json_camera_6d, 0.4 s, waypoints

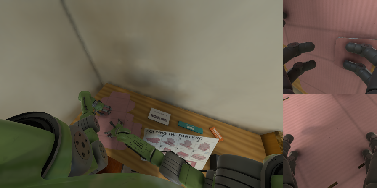R -233 285 800, -50 12 86, 64 -62 45, 126, tips 18 -74 147, 18 74 147, -18 74 147, -18 -74 147. L -314 172 872, 43 60 68, -89 14 44, 50, tips 18 33 133, 18 -33 132, -18 -33 132, -18 33 132. Base. Camera 839, 0 -60 -80
{"right": {"position": [-0.233, 0.285, 0.800], "rotation": [-0.587, -0.775, -0.233, 0.641, -0.621, 0.452], "gripper": 0.126, "thumb": [0.018, -0.074, 0.147], "index": [0.018, 0.074, 0.147], "middle": [-0.018, 0.074, 0.147], "ring": [-0.018, -0.074, 0.147]}, "left": {"position": [-0.314, 0.172, 0.872], "rotation": [-0.164, 0.791, -0.589, -0.889, 0.141, 0.437], "gripper": 0.050, "thumb": [0.018, 0.033, 0.133], "index": [0.018, -0.033, 0.132], "middle": [-0.018, -0.033, 0.132], "ring": [-0.018, 0.033, 0.132]}, "base": [0.000, 0.000, 0.000]}

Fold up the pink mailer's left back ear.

{"right": {"position": [-0.231, 0.291, 0.809], "rotation": [-0.585, -0.779, -0.225, 0.644, -0.615, 0.455], "gripper": 0.126, "thumb": [0.018, -0.074, 0.147], "index": [0.018, 0.074, 0.147], "middle": [-0.018, 0.061, 0.151], "ring": [-0.018, -0.059, 0.151]}, "left": {"position": [-0.329, 0.153, 0.852], "rotation": [-0.165, 0.791, -0.590, -0.917, 0.098, 0.387], "gripper": 0.049, "thumb": [0.018, 0.033, 0.133], "index": [0.018, -0.034, 0.132], "middle": [-0.018, -0.034, 0.132], "ring": [-0.018, 0.033, 0.131]}, "base": [0.000, 0.000, 0.000]}
